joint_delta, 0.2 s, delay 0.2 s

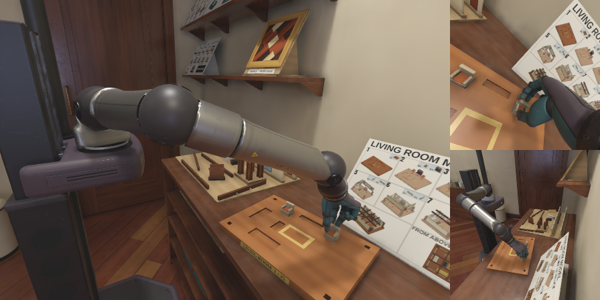R joints 73 86 64 64 -52 36 -35, 596 -376 65, 1 0 -100, 99 15 1, 26, tips 15 27 125, 24 68 125, 6 68 126, -10 40 65, -22 39 59. Torso joints 694. Base. Camera 71 -690 460, 46 83 -32, 88 -48 2

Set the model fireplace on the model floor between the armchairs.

R403267252730442263965489t500504500i500497500m500495500r501500500l501500500 T502 B500500500
